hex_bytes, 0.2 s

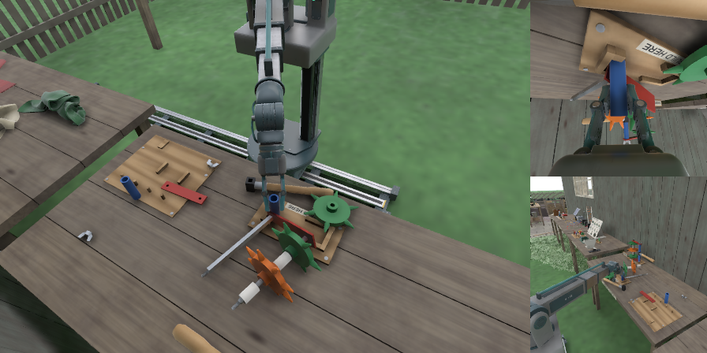R -22 635 437, 0 75 -66, 100 -1 -1, 24. Base. Camera 1465, -6 76 64, 100 7 0

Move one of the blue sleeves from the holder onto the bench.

7CF8087C1800800800FEB800800800
